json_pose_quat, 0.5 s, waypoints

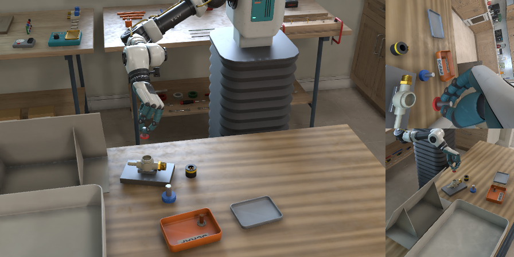R 509 -492 182, 34 -36 -87, 74 68 0, 4, tips 15 36 124, 23 55 126, 7 56 126, -10 43 56, -22 42 51. Base. Camera 1709 -544 945, -83 14 -54, 17 99 0
{"arm": {"position": [0.509, -0.492, 0.182], "rotation": [0.236, 0.388, 0.885, -0.102], "gripper": 0.004, "thumb": [0.015, 0.036, 0.124], "index": [0.023, 0.055, 0.126], "middle": [0.007, 0.056, 0.126], "ring": [-0.010, 0.043, 0.056], "little": [-0.022, 0.042, 0.051]}, "base": [0.000, 0.000, 0.000]}

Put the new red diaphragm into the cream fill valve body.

{"arm": {"position": [0.509, -0.492, 0.142], "gripper": 0.000, "thumb": [0.017, 0.049, 0.120], "index": [0.022, 0.047, 0.123], "middle": [0.006, 0.050, 0.122], "little": [-0.021, 0.042, 0.051]}}
